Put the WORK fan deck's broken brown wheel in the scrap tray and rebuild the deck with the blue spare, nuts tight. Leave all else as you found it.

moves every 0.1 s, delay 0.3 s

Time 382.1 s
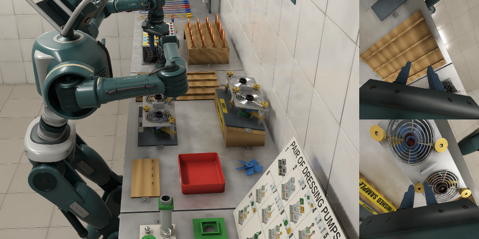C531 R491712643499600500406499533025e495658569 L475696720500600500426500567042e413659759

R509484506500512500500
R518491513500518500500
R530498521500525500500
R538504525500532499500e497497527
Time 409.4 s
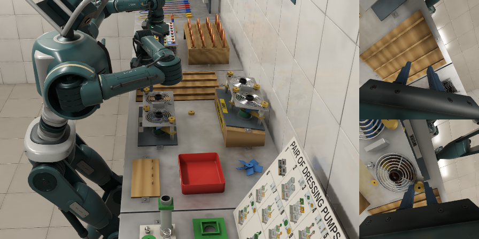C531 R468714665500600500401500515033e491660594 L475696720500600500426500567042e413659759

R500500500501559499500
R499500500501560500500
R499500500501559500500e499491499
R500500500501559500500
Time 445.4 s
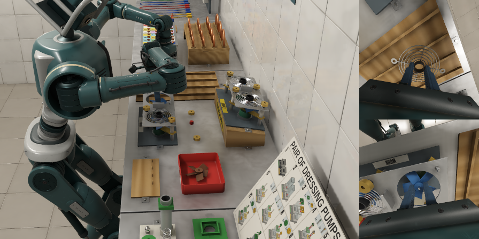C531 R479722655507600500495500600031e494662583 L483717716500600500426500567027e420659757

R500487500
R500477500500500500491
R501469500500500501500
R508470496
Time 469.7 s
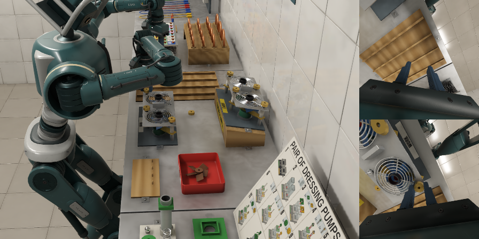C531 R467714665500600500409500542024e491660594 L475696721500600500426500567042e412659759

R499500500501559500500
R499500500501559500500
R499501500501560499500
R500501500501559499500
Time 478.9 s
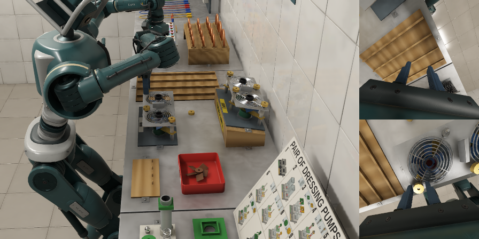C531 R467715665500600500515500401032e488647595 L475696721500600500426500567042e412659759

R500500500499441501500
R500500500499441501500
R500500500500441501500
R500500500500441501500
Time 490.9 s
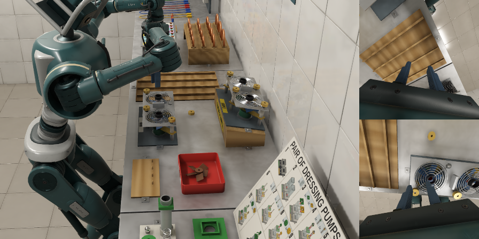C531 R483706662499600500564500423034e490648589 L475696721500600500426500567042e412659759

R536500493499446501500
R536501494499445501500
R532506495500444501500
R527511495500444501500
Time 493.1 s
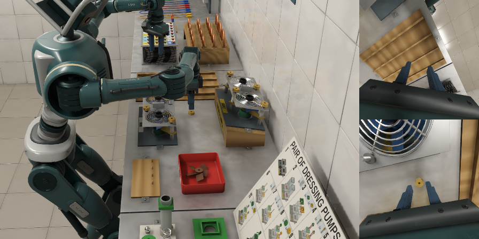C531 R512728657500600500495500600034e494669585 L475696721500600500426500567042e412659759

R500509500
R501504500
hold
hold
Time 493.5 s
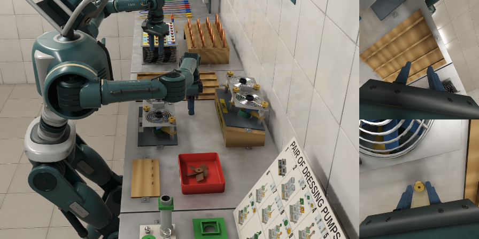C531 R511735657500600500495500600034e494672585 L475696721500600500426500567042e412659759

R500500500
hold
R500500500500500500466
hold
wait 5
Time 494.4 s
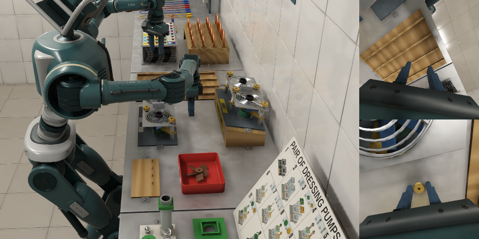C531 R512736657500600500495500600034e494672586 L475696721500600500426500567042e412659759

hold
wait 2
R500491500500498500500
R500481500500494500500
R500469500499486500500
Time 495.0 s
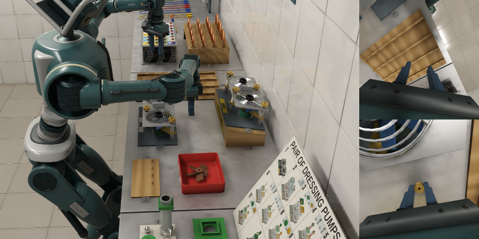C531 R512736657500600500495500600025e494672586 L475696721500600500426500567042e412659759

R499460499499477501500
R496452498499469501500
R491450493499464501500
R477461484500461501500
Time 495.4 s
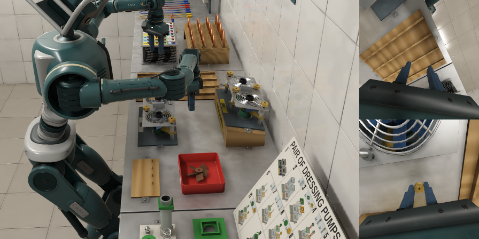C531 R512726658500600500479500598025e494666585 L475696721500600500426500567042e412659759

R464477476500460501500
R461491474499465500500
R466499478499472501500
R477507485499480501500
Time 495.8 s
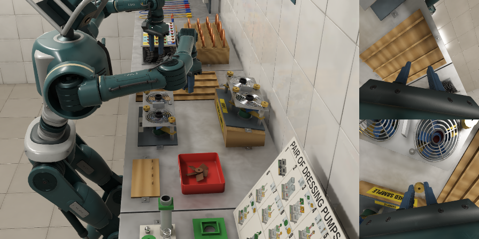C531 R502706651500600500425500566025e495657577 L475696721500600500426500567042e412659759

R487511492500486501500
R494510497500492501500
R498507499500496501500
R500504500500498500500
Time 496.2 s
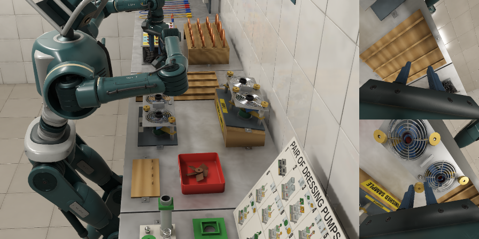C531 R491708644500600500407500538025e495659570 L475696721500600500426500567042e412659759

hold
hold
hold
R500503499
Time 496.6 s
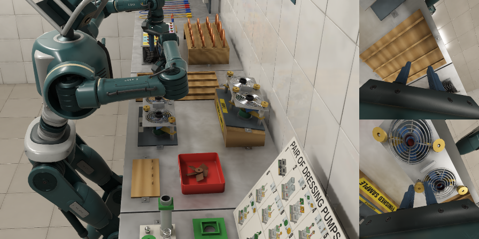C531 R491710644500600500406500534025e496660569 L475696721500600500426500567042e412659759

R500505499
R500506499
R500506499
R500505500
R500503500
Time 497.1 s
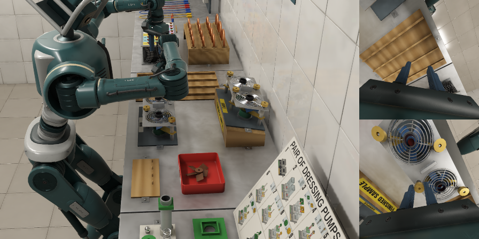C531 R491711643500600500406500534025e496661569 L475696721500600500426500567042e412659759

hold
R501501500
hold
R500500500
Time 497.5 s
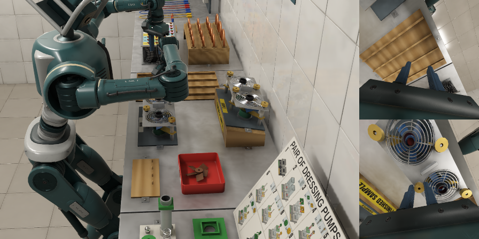C531 R491713643500600500406500534025e496662569 L475696721500600500426500567042e412659759

hold
hold
R500502500
R500503500500501500500
R500503500500505500500
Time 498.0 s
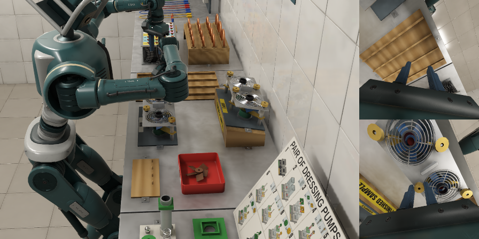C531 R491713643500600500406500534025e496662569 L475696721500600500426500567042e412659759

R500502500500514500500
R500502500500533500500
R500502500500550499500
R500502500501558499500
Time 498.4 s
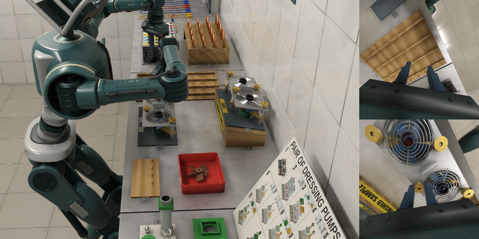C531 R491714643500600500410500543025e496662569 L475696721500600500426500567042e412659759

R501502500501560499500e499493501
R501502500500560499500
R501502499500560499500
R501502499500560498500
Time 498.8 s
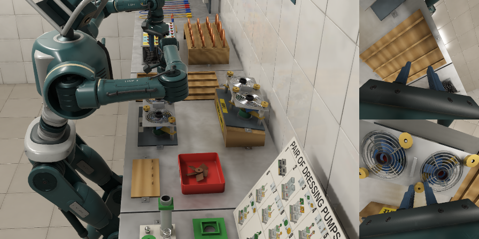C531 R491714644499600500480500598025e496660569 L475696721500600500426500567042e412659759

R501502499500560498500
R501502499500560499500
R501502498501560499500
R501502498501560498500
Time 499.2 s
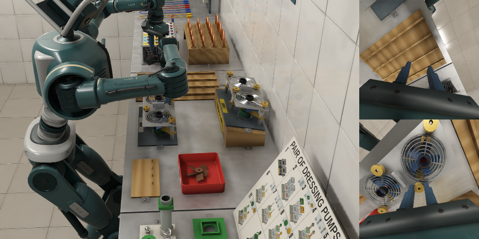C531 R491714644500600500555500583025e495658569 L475696721500600500426500567042e412660759

R500502498500559498500
R500502498500560499500e499492500
R500502497500560499500
R500502497500560499500
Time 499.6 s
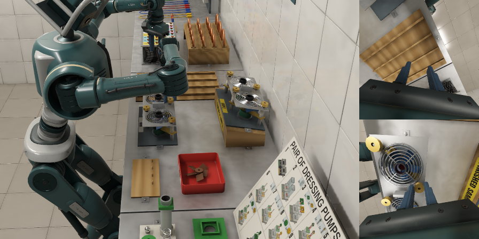C531 R491714644500600500600500499025e495657569 L475696721500600500426500567042e412660759

R500502497499560499500
R499502497499560499500
R499502497499560499500
R499502498499560499500e498490501
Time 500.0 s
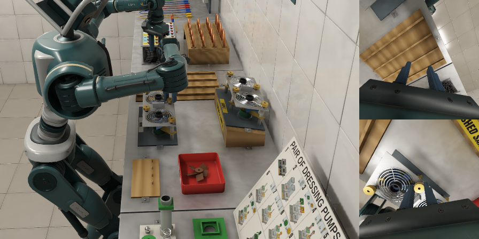C531 R491714644499600501570501428025e495654569 L475696721500600500426500567042e412659759

R499502498499560499500
R499502498499560499500
R499502498500560499500
R499503498500560499500
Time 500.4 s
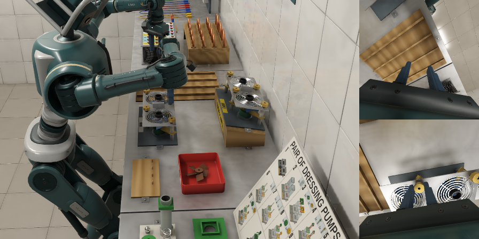C531 R491714644500600501487501401025e494650569 L475696721500600500426500567042e412659759

R499503498500555499500e497490503
R499503499500535500500
R500502499500513500500
hold
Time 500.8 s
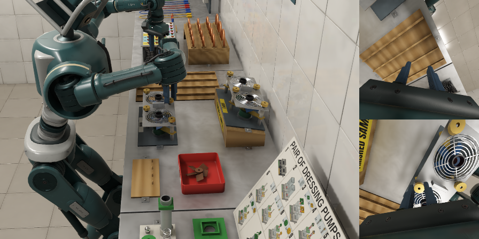C531 R491714644500600500416500446025e493646570 L475696721500600500426500567042e412659759

hold
R500503499499496500510
R500503499499489500507
R500502499500470500500
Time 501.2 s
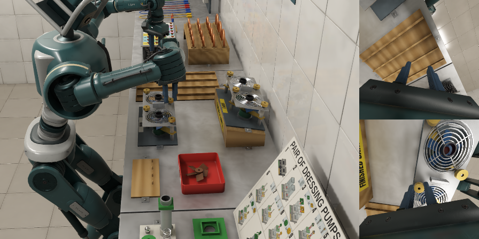C531 R491714644500600500410500456025e493645570 L475696721500600500426500567042e412659759

R500499500500451501500
R499499501499443501500
R500500501499442501500
R500500501500441501500
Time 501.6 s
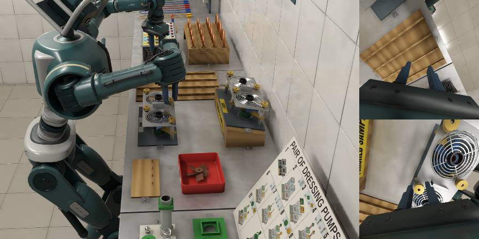C531 R491714643500600500446500416032e493648570 L475696721500600500426500567042e412659759

R500500500500441501500
R500500500500440501500
R500500500499440501500
R500500500499441501500
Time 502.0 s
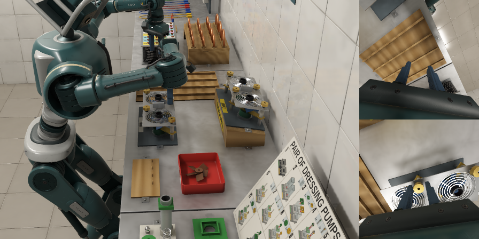C531 R491714643500600500532500405032e494652569 L475696721500600500426500567042e412659759

R500500500500441501500
R500500500500441501500
R500500500499441501500
R500500501499441501500
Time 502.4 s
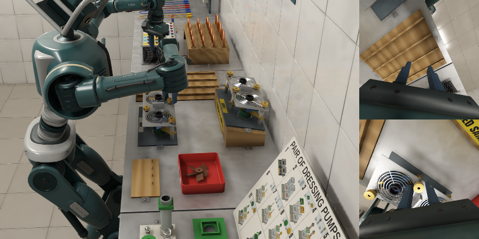C531 R491714643500600500590500456032e495655569 L475696721500600500426500567042e412659759

R500500501500441501500
R500500500500441501500e500501501
R500500500499441501500
R500500500499441501500
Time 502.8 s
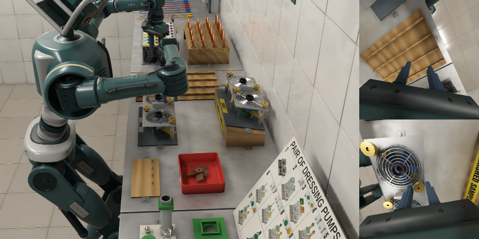C531 R491714644500600500590500543032e495658569 L475696721500600500426500567042e412659759

R500500500500441501500
R500500500500440501500
R500500500499441501500
R500500501499441501500
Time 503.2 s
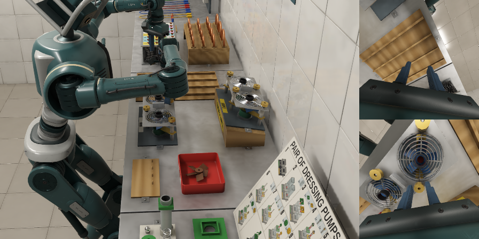C531 R491714644500600500523500597032e495659569 L475696721500600500426500567042e412659759

R500500501499441501500
R500500500499441501500
R500499500500445501468
R500500500500464500500
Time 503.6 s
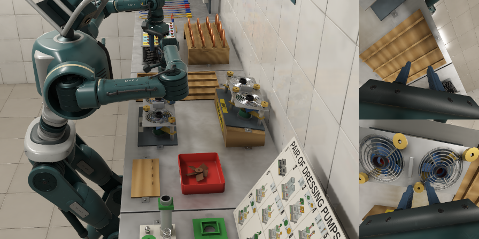C531 R491714644500600500430500572032e496661570 L475696721500600500426500567042e412659759

R500500500500485500500
R499500500500501500500
R499500500500513500500
R499501500500533500500
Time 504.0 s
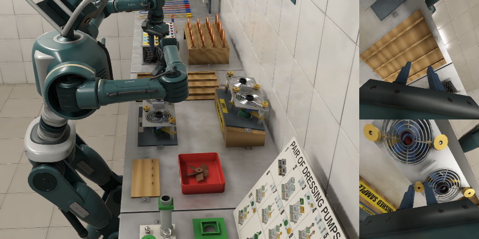C531 R491714644500600500406500535025e496662569 L475696721500600500426500567042e412659759

R499501500500550499500
R499501500501558499500
R499501500501559499500e499492501
R499501500500559499500
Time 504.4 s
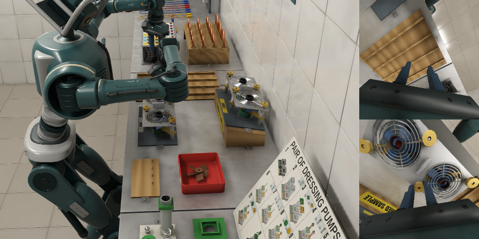C531 R491714644500600500439500580024e496662570 L475696721500600500426500567042e412659759

R499501500500560499500
R499501500500560499500
R499501500501559499500
R499501501501559499500
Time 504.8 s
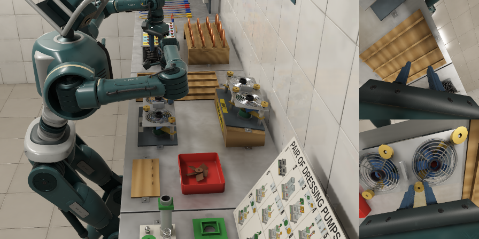C531 R491714644500600500514500599024e495659569 L475696721500600500426500567042e412660759

R499501501501559499500
R499501501501559499500
R500501501501559499500
R500501501501560498500
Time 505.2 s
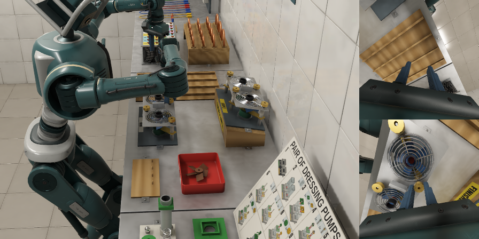C531 R491714643500600500586500551024e495658569 L475696720500600500426500567042e412660759

R500501501501559498500e499492500
R500501500501559498500
R500501500501559498500
R500501500500559499500
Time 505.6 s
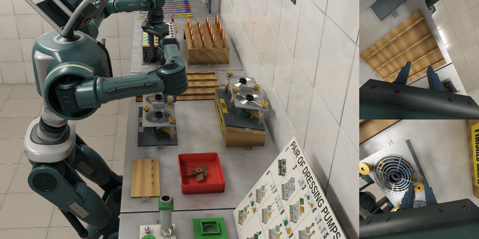C531 R491714644499600500594500465024e495655570 L475696720500600500426500567042e412659759

R500501500500560499500
R500501500500559498500e498490502
R500501500500559498500
R500501500500559499500
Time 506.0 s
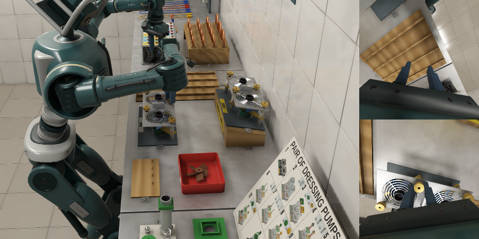C531 R491714644499600500531501405024e494653569 L475696721500600500426500567042e412659759

R501501499500559499500
R501501499500559499500e497489502
R501501499500556499500
R501501499500535499500
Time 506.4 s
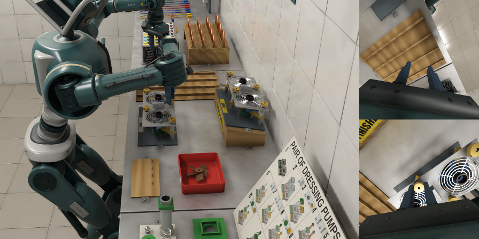C531 R491714644500600500436500423024e494649570 L475696721500600500426500567042e412659759

hold
hold
hold
R500501499500496499510
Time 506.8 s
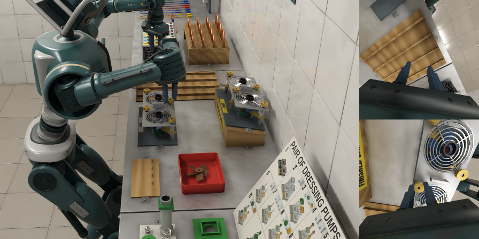C531 R491714644499600500410499456024e493646571 L475696721500600500426500567042e412659759

R500501499500489500508
R500501499500470500500
R500501499500450500500
R500501499499441501500
